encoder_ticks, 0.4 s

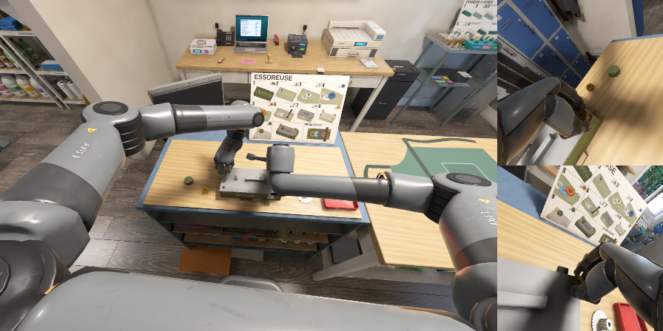R joints 55 45 -82 114 24 -86 107, 534 -63 84, 0 -1 -100, 95 -32 0, 20, tips 17 26 124, 25 63 125, 6 62 125, -13 40 66. L joints 75 35 -85 76 105 -104 -147, 524 140 83, 0 1 -100, 92 -39 -1, 21, tips 17 -25 124, 25 -63 125, 6 -62 126, -13 -40 67. Torso joints 747. Base. Head 6 53. Camera 124 8 643, 60 6 -80, 10 -99 0
2678,2559,1110,3340,2324,1068,3267,20,17,26,124,25,63,125,6,62,125,-13,40,66,2900,2445,1077,2912,3246,866,372,21,17,-25,124,25,-63,125,6,-62,126,-13,-40,67,747,0,0,2048,2116,2652

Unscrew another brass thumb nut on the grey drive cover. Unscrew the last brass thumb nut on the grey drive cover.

2700,2675,1068,3384,2319,1350,3002,3,18,39,121,24,55,123,6,57,122,-13,41,62,2867,2491,1135,2875,3352,943,606,3,18,-39,121,25,-57,123,6,-53,122,-13,-40,64,746,0,0,2048,2116,2652
